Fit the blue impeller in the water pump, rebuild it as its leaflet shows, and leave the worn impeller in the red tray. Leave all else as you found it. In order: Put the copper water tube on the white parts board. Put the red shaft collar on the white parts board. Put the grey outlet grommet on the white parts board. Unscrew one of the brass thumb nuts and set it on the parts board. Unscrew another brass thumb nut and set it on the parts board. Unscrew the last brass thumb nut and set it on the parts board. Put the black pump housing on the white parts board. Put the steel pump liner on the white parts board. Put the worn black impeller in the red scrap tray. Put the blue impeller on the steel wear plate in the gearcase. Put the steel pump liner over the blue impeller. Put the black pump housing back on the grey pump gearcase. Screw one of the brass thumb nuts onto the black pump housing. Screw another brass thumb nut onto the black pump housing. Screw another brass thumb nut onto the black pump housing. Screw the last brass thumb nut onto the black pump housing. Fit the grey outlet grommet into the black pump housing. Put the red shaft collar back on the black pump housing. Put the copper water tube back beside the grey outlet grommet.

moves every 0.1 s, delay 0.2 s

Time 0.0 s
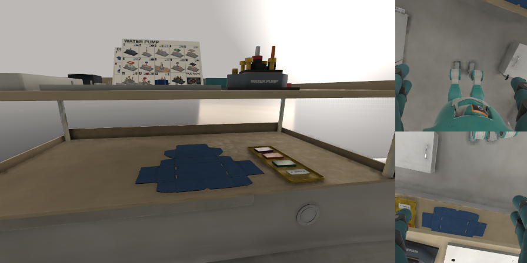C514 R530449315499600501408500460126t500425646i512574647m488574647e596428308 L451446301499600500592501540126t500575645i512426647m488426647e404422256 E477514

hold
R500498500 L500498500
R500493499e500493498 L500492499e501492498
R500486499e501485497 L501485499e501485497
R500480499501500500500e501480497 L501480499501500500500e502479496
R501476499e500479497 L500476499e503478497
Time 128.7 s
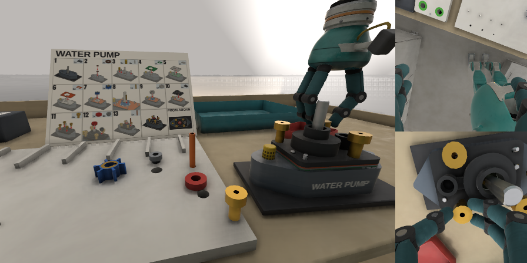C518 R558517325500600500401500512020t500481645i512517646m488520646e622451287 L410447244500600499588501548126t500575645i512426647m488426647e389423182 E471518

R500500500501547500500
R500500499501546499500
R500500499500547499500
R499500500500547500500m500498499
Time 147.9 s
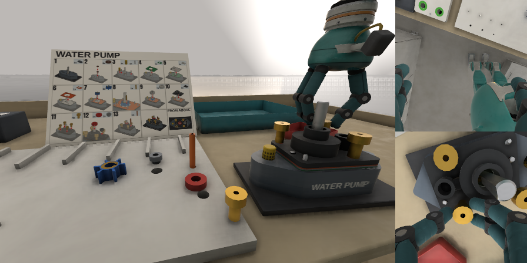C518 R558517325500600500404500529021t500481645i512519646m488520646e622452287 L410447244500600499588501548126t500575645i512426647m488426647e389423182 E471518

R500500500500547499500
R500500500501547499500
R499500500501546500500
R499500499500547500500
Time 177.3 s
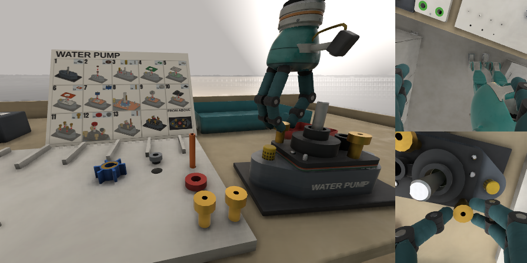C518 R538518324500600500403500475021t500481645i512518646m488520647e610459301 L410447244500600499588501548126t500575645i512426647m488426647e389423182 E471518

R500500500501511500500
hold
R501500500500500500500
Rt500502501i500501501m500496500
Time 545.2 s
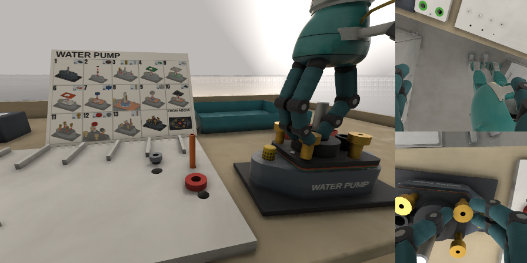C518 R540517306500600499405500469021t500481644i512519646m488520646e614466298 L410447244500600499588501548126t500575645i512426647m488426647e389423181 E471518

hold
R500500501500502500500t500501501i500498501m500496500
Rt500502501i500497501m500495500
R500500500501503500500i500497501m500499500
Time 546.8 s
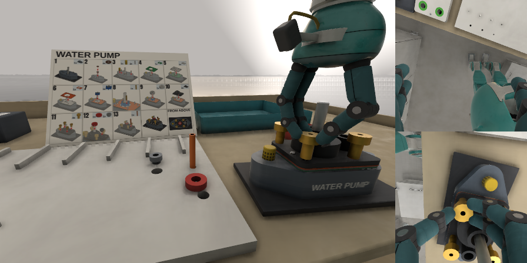C518 R539517306500600500484500599015t500484644i512515646m488516646e614463298 L410447244500600499588501548126t500575645i512426647m488426647e389423181 E471518

R500500500500512500500
hold
hold
R501500500500499500500t500511496i500492498m500491497
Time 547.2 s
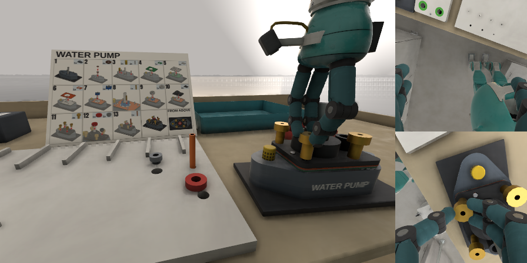C518 R539517306500600500515500599015t500484644i512515645m488516646e614463298 L410447244500600499588501548126t500575645i512426647m488426647e389423181 E471518

R501500500500495500500t500504499i500497499m500497499
R501500500500483500500t500499500i500501500m500501500
R501500500500469500500t500498500i500502500m500502500
R501500500500455500500m500502500
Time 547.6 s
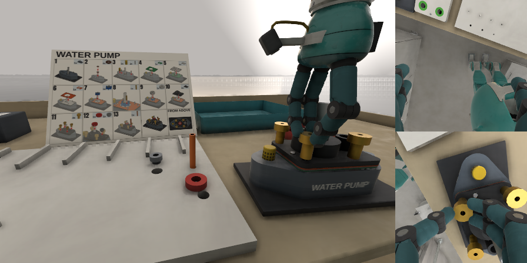C518 R539517306500600500508500600016t500483645i512516646m488517646e614463298 L410447244500600499588501548126t500575645i512426647m488426647e389423182 E471518

R501500500499446500500
R501500500499443500500
R501500500500441500500i500499499
R500500501500441500500
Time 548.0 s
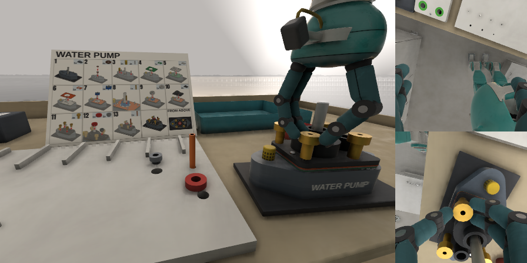C518 R540517306500600500442500581021t500481645i512519646m488519646e614464298 L410447244500600499588501548126t500575645i512426647m488426647e389423181 E471518

R500500501499441500500
R500500501499442500500
R500500501500445501500
R500500501500466501500
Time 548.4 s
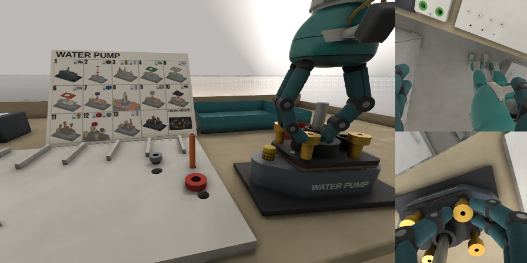C518 R540517306500600500400500506021t500481645i512518645m488519646e614465298 L410447244500600499588501548126t500575645i512426647m488426647e389423182 E471518

R500500500500489500500
hold
hold
Rt500499500i500498501m500496500
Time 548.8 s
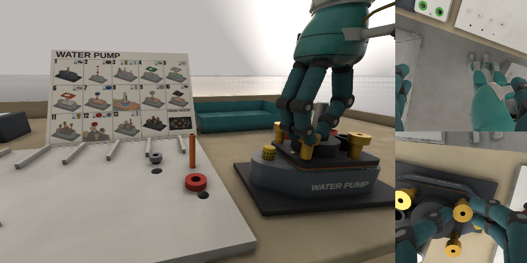C518 R540517306500600500406500465021t500481645i512518645m488519646e614466298 L410447244500600499588501548126t500575645i512426647m488426647e389423182 E471518

R500500500500502500500
R500500500500503500500t500499501i500497501m500496500
R500500500500505499500t500503499i500499499m500498499
R501500500500516499500t500510497i500495498m500494498
R501500500501529500500t500516494i500490496m500489496
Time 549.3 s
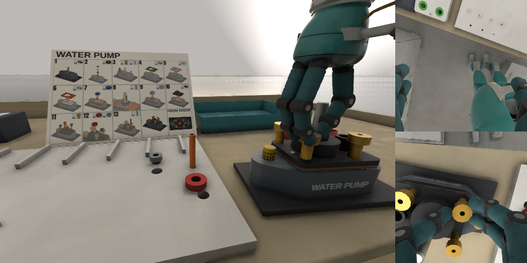C518 R540517306500600500405500468020t500480645i512517647m488517647e614467299 L410447244500600499588501548126t500575645i512426647m488426647e389423181 E471518

R500500500501543500500t500515494i500490496m500487495
R500500500500553500500t500515494i500488496m500485495
R500500500500558500500
R500500500501559500500
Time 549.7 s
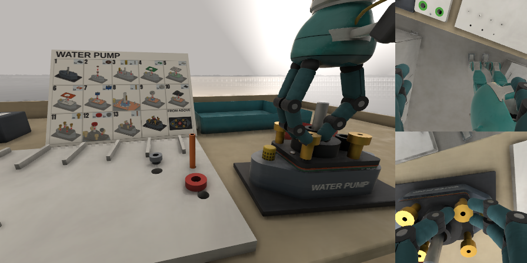C518 R540517306500600500400500509016t500483644i512516646m488517646e614466298 L410447244500600499588501548126t500575645i512426647m488426647e389423181 E471518

R500500500501558500500
R500500500500558500500e498495500
R500500500500559500500
R500500500500555499500
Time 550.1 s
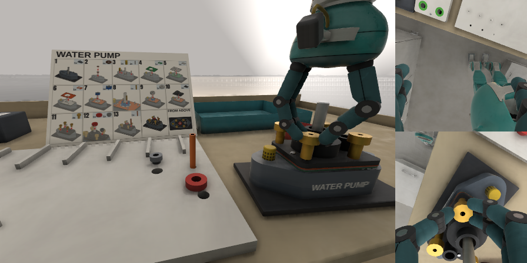C518 R539517306500600500452499588016t500483645i512516646m488517647e614464298 L410447244500600499588501548126t500575645i512426647m488426647e389423182 E471518

R501500500500534499500
R501500499500512500500
hold
hold
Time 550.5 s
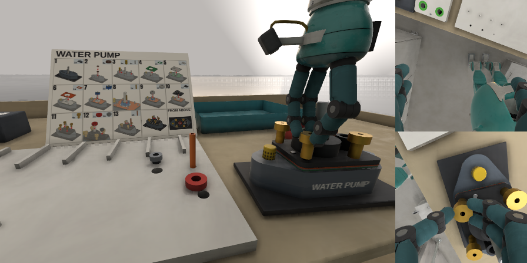C518 R539517306500600500514500599016t500483645i512515646m488517647e614463298 L410447244500600499588501548126t500575645i512426647m488426647e389423182 E471518

Rt500511496i500492497m500489496
R501500499500496500500t500504499i500497499m500496499
R501500499500482500500t500499500i500501500m500501500
R502500499499468500500t500498500i500502500m500502500
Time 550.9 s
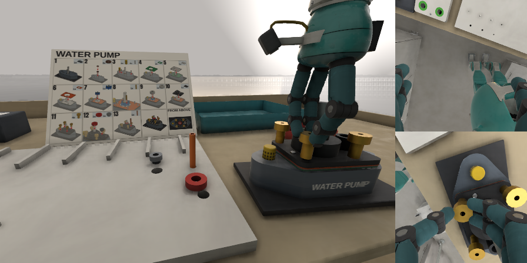C518 R539517306500600500514500599016t500483645i512516646m488517647e614463298 L410447244500600499588501548126t500575645i512426647m488426647e389423182 E471518

R502500500499455500500m500502500
R501500500499446500500t500499500
R500500500500442500500
R500500501500442500500
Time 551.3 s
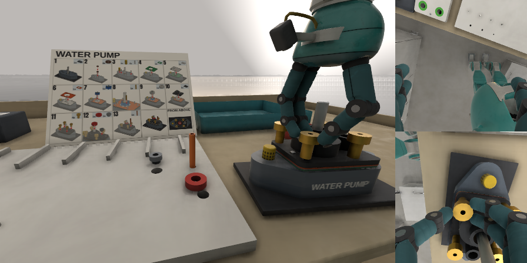C518 R540517306500600500450500587021t500481645i512519646m488519647e614464298 L410447244500600499588501548126t500575645i512426647m488426647e389423182 E471518

R501500501500441500500
R501500501499442500500e502499499
R500500501499442500500i500501500m500501500
R499500501500445500500
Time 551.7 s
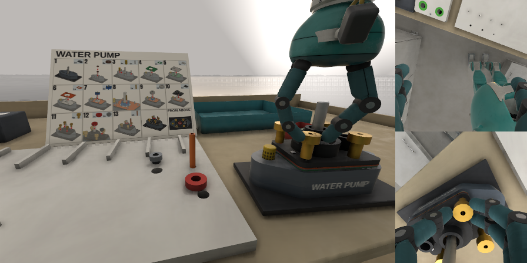C518 R540517306500600500404500527022t500480645i512519646m488520647e614465298 L410447244500600499588501548126t500575645i512426647m488426647e389423182 E471518

R500501500500466500500
Rt500499500
hold
R500500500500500500500t500499500i500501500
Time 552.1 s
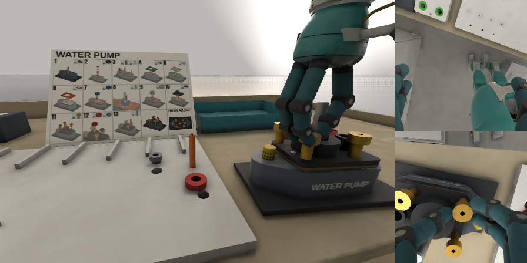C518 R540517306500600500406500465022t500480645i512519646m488520647e614466298 L410447244500600499588501548126t500575645i512426647m488426647e389423182 E471518

Rt500499500
Rt500503501i500497501m500495500
R500500501500501500500
R500500501500502500500t500504500i500495500
R500500500500503500500t500503499i500498499m500497499
R500500500500506500500t500507497i500495498m500494497
